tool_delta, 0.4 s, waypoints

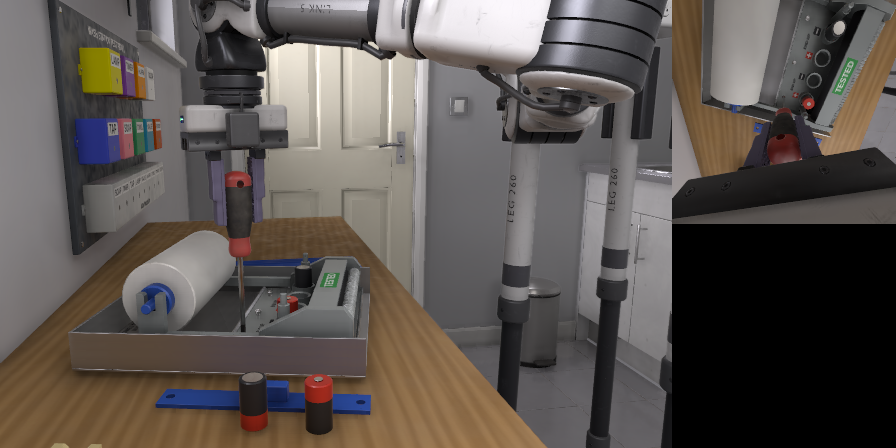R -113 105 626, 0 100 1, 90 -1 43, 31. Base. Camera 278, 0 19 98, 100 1 0

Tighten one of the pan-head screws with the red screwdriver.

R501498501500500611490 B500500500
